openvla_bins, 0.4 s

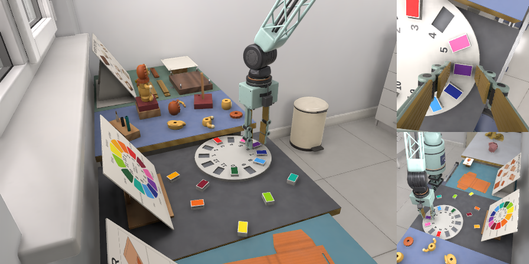R 229 31 1151, 6 86 50, 88 -28 38, 55. Base. Camera 664, -6 -86 -50

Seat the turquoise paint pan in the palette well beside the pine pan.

145 133 82 127 103 114 80 128 128 128
